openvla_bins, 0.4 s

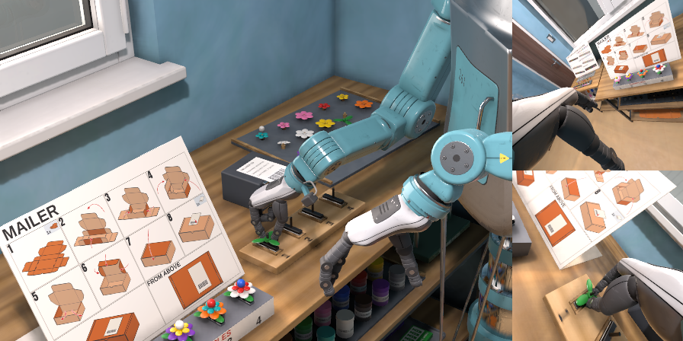R 27 130 1657, 3 87 50, -94 -15 31, 0, tips 15 37 125, 16 59 126, 7 45 64. L 157 150 1109, 4 87 48, 100 -4 -1, 96, tips 15 12 123, 21 -106 124, 4 -106 125. Base. Camera 971, -4 -87 -49

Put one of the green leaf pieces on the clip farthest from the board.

128 120 125 128 128 128 20 128 122 128 127 133 128 128 128 128 128 128 128 128 128 128 255 128 128 128 128 128 128 128 128 128 128 128 128
